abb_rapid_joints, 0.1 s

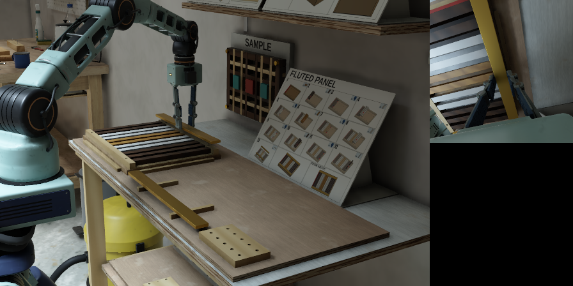R joints -29 52 3 57 -3 71 -58, 583 333 945, -1 -1 -100, 100 0 -1, 31. Torso joints 340. Base. Camera -220 -1288 1418, 47 83 -29, 87 -49 0
MoveAbsJ [-29.4,52.3,3.4,57.0,-3.0,71.3,-57.7], vmax, fine, tool0;
g_MoveTo 30.8;
Set_torso [339.6];
Set_base [0.0,0.0,0.0];

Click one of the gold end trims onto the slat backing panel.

MoveAbsJ [-29.5,52.9,3.5,56.5,-3.0,70.8,-57.7], vmax, fine, tool0;
g_MoveTo 17.9;
